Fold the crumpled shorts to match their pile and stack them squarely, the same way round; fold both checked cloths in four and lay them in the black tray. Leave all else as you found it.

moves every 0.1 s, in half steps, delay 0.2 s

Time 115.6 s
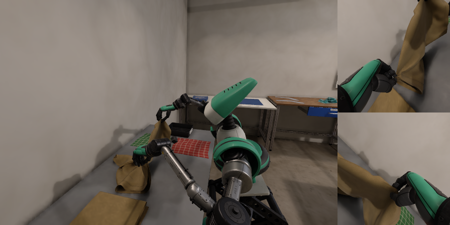C517 R481593520465594502406465504000t514544622i519559625m504559626r487552621l472553609e568587583 L461617432482597518566526429000t515450620i520438626m504452623r488450622l473448609e532604340

R474500506 L474500506 B486500500
R471500508 L470500506 B485500500
R469500508 L468500506e477504513 B484500500
R471498508 L471496508 B484500500
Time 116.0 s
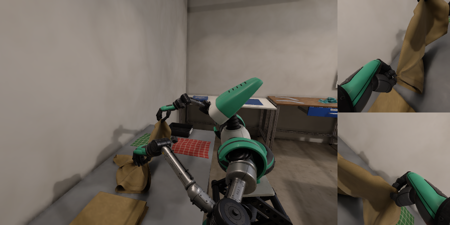C517 R481593520465594502406465504000t514544622i519559625m504559626r487552621l472553609e570587581 L461617432482597518566525429000t515450620i520438626m504452623r488450622l473448609e532606342

R469498508 L469496508 B483500500
R466498507 L466498507 B482500500
R466498507 L466500507 B482500500
R466498507e484492493 L466498507 B482500500
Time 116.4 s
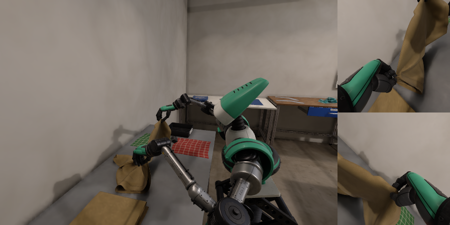C517 R481593520465594502406465504000t514544622i519559625m504559626r487552621l472553609e573587579 L461617432483597519566526429000t515450620i520439626m504452623r488450622l473448609e534607344

R466498507 L464498508 B482500500
R464498508 L464500508 B481500500
R466500507 L466500507 B481500500
R465498510 L466498507 B482500500
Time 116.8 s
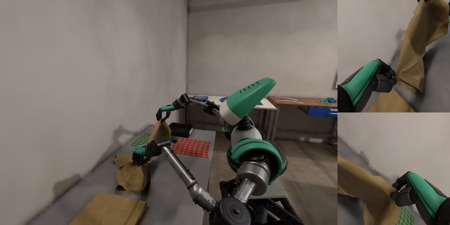C517 R481593520465594502406465504000t514544622i519559625m504559626r487552621l472553609e577586576 L461617432483597519566526429000t515450620i520439626m504452623r488450622l473448609e536608346

R467498509 L466498507 B482500500
R466498507 L466500507 B482500500
R466500507 L466500507 B482500500
R471498508 L470496506 B484500500
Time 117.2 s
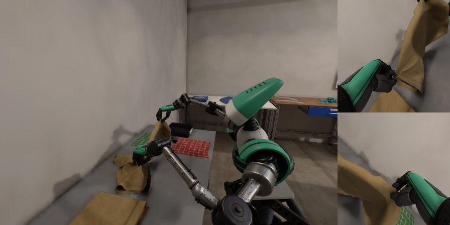C517 R481593520466594502406465504000t514544622i519559625m504559626r487552621l472553609e580586572 L461617432483597519566526429000t515450620i520439626m504452623r488450622l473448609e538609349

R471498508 L470498506 B484500500
R471500508 L471498508 B485500500
R471500508 L471500508 B485500500
R474498506 L474498506 B486500500
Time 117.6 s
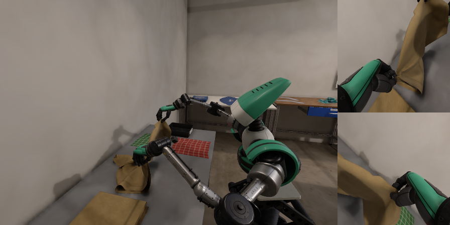C517 R481593520465594502406465504000t514544622i519559625m504559626r487552621l472553609e583586568 L461617431483597519566526429000t515450620i520439626m504452623r488450622l473448609e541610352

R476498505 L475500503 B487500500
R480498504 L477498503 B488500500
R480498504 L480498504 B490500500
R483500505e493490492 L483498505 B491500500
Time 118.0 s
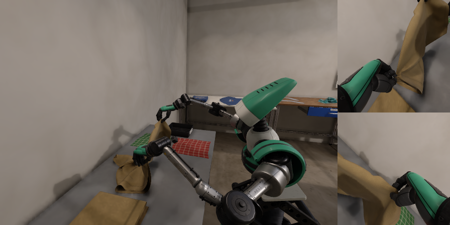C517 R481593520465594502406465504000t514544622i519559625m504559626r487552621l472553609e586586565 L462617431482597519566526429000t515450620i520439626m504452623r488450622l473448609e543610355

R484498504e493490492 L484498504 B492500500
R486498503 L486500503 B492500500
R490500502 L490500502 B494500500
R493498503 L492498501 B496500500
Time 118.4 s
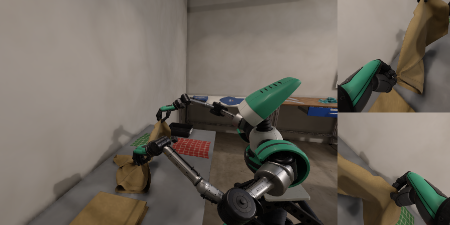C517 R481593520465594502406465504000t514543622i519559625m504559626r487552621l472553609e588585563 L461617432482597519566526429000t515450620i520439626m504452623r488450622l473448609e545609357

B497500500
R496500501
L500498500
hold
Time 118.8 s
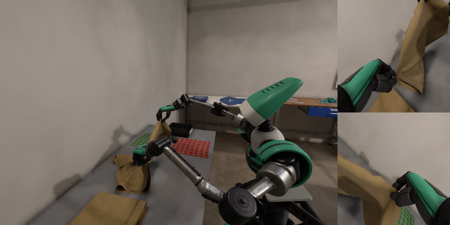C517 R481593520465594502406465504000t514543622i519559625m504559626r487552621l472553609e589585562 L461617432482597519566526429000t515450620i520439626m504452623r488450622l473448609e546610358

hold
hold
hold
hold
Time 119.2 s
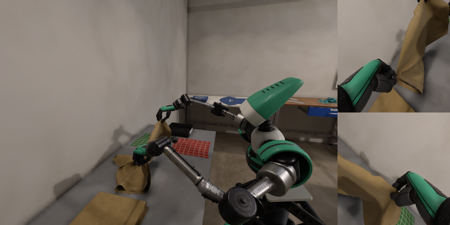C517 R481593520465594502406465504000t514543622i519559625m504559626r487552621l472553609e589585562 L461617432482597519566526429000t515450620i520439626m504452623r488450622l473448609e546610359

hold
R510506498 L506504498
R520514496501500497500 L514510497497502499500
R534524493500500494500 L522516495497504497500
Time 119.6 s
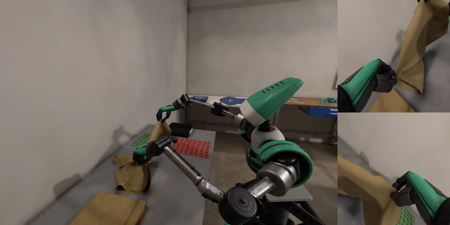C517 R481593520465594502406465504000t514544622i519559625m504559626r487552621l472553609e589585562 L461617432482597519566526429000t515450620i520439626m504452623r488450622l473448609e546610359

R542530492499498492500 L527518493496504495500
R546536490499498492500 L529522492496504495500
R546536490499498492500 L529524492494504496500
R546536490501500491500 L529526492494504496500
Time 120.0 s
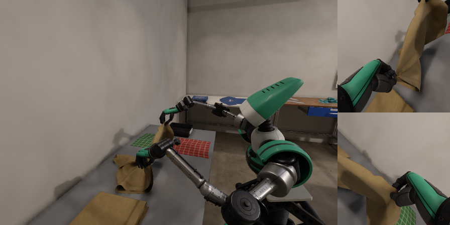C517 R488599518469595501405469503000t514543622i519559625m504559626r487552621l472553609e592587564 L466620430485597517565523427000t515450620i520439626m504452623r488450622l473448609e548611356

R546538490501498491500 L529524492496504495500
R546538490499498492500 L527524493496504495500
R546538490499498492500 L527524493496506495500
R544538491501498491500e525504514 L527524493496506495500
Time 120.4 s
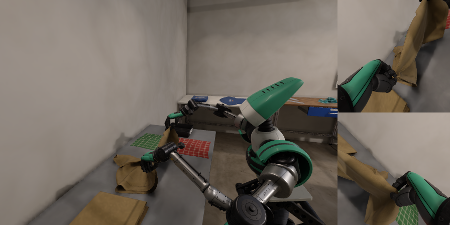C517 R497607516474596501404474502000t514543622i519559625m504559626r487552621l472553609e596590568 L472626429488598514563519425000t515450620i520439626m504452623r488450622l473448609e551612353

R544540491501498491500 L527526493496504495500
R544538491499500492500 L527526491495504498500
R543540489499500492500 L527526493495504498500
R542540492501498491500 L525526492494504496500
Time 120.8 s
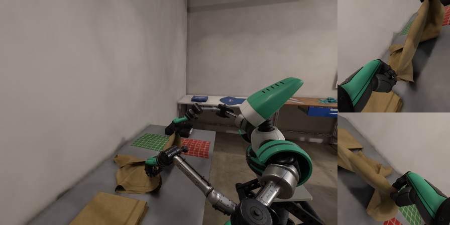C517 R506615514479598501402479501000t514543622i519559625m504559626r487552621l472553609e601591570 L477631428491599512561515422000t515450620i520438626m504452623r488450622l473448609e553613350

R542540492501498491500 L526526494496506495500
R542542492499498492500 L526528494496506495500
R541542490499498492500 L526528494497506497500
R541542490501498493500 L526528494497504497500
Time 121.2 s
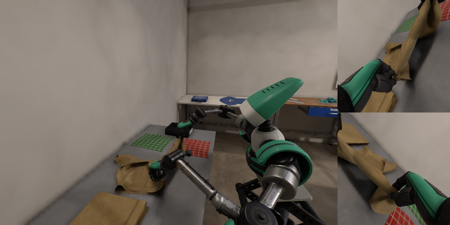C517 R514623513484599501401484501000t514543622i519559625m504558626r487552621l472553609e605594572 L482636426494599508558511420000t515450620i520438626m504452623r488450622l473448609e556614347

R540542492501498493500 L525528492497504497500
R540542492500498494500 L523526493497506497500
R539542491500498494500 L523528493497506497500
R539544491500498494500 L523528493497506497500
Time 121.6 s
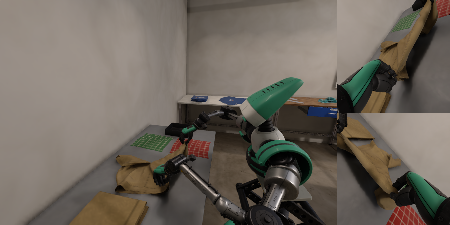C517 R523632511488599500401488499000t514543622i519559625m504558626r487552621l472553609e609597574 L487642425496600506556508418000t515450620i520438626m504452623r488450622l473448609e559615344

R539544491500498494500e519504505 L524530495497506497500
R538546493500498494500 L522528495497506499500
R538544493501498493500 L523528493497506499500
R538548493501498493500 L523530493497506499500
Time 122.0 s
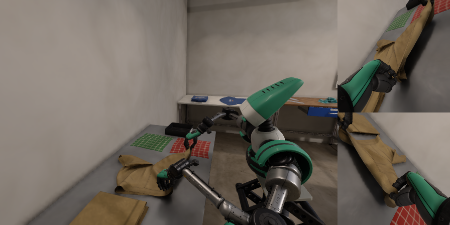C517 R531641509492600500400492498000t514543622i519559625m504558626r487552621l472553609e613599575 L492648424498600504552505415000t515450620i520438626m504452623r488450622l473448609e561616342

R537546491500498494500 L521530494497504497500
R537546491500498494500 L521530494495504498500
R536546494500498494500 L519530494495506498500
R530538494500498496500 L517526495
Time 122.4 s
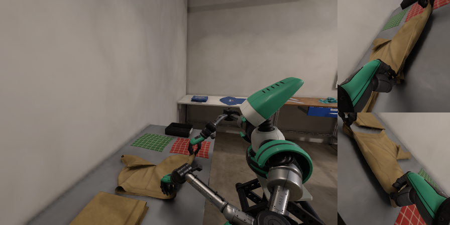C517 R538651507497600500400497497000t514543622i519559625m504558626r487552621l472553609e617601576 L496654423499600502549503413000t515450620i520438626m504452623r488450622l473448609e564616340

R522528495500498496500 L511518496499504498500
R512514497 L506508498
hold
L499500498
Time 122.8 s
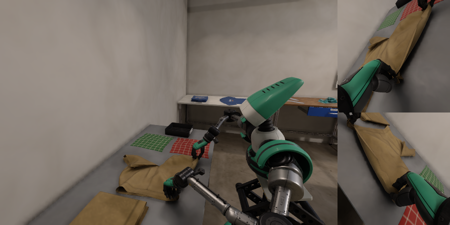C517 R543658506500600500400500495000t514543622i519559625m504558626r487552621l472553609e619603577 L500659422500600501546501411000t515450620i520438626m504452623r488450622l473448609e566617339

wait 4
Rt505526486 Lt504480489m501503499r500499500l500499500
Rt503512494i501492497m500499498r499509502l499508502 Lt502494497i501511496m500493502r499490502l498491502
Rt501483502i502514501m500513500r499524502l497523503 Lt500522504i501489500m499479503r499475502l496477503
Rt500464502i501527500m500525500r499534500l499530501 Lt500540505i500478500m499461503r499466500l499468501
Rt499458502i500527500m500524500r501526499l502527498 Lt501542505i499471499m500466502r501474499l502476499
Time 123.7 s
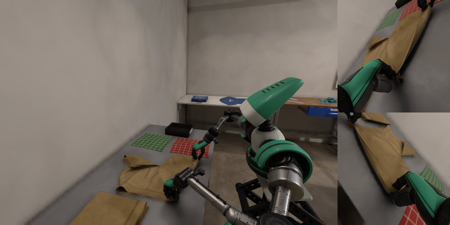C517 R544658506500600500400500495001t515543622i520559625m504559625r487556622l471558610e619603577 L500659422500600501546501411000t515450620i521438626m504449623r487445623l471443610e566617339

Rt500472500i500521499m500516500l503516497 Lt500531500l502485497
Rt500489499i500509499m500510499r501507499l502509497 Lt500514499i500490499m501492499r501492499l502491497
Ri500503500m500506500 Li500499500m500497499
Lr500496499l501496499
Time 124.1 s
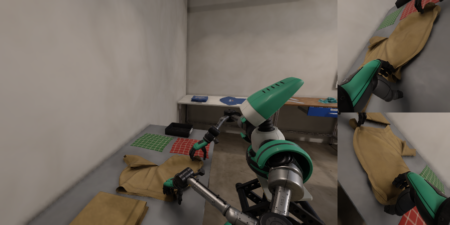C517 R544658506500600500400500495067t515504624i521588625m504585626r487586622l472589609e619603577 L500659422500600501546500411067t516493625i521410625m504413626r488415623l471414610e566617339

hold
hold
hold
hold
